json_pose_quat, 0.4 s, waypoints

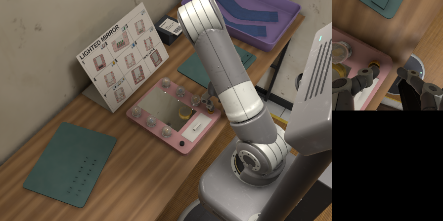R 347 -262 63, -2 -1 -100, -87 -48 2, 36, tips 0 -29 174, 30 124 157, 0 30 178, -30 125 157. Base. Camera -56 546 1270, 38 -44 -81, -76 -65 0
{"arm": {"position": [0.347, -0.262, 0.063], "rotation": [0.011, 0.862, -0.508, -0.005], "gripper": 0.036, "thumb": [0.000, -0.029, 0.174], "index": [0.030, 0.124, 0.157], "middle": [0.000, 0.030, 0.178], "ring": [-0.030, 0.125, 0.157]}, "base": [0.000, 0.000, 0.000]}

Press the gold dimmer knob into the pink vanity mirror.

{"arm": {"position": [0.346, -0.263, 0.068], "rotation": [0.024, 0.860, -0.509, -0.014], "gripper": 0.041, "thumb": [0.000, -0.034, 0.178], "index": [0.030, 0.124, 0.158], "middle": [0.000, 0.031, 0.179], "ring": [-0.030, 0.124, 0.157]}}
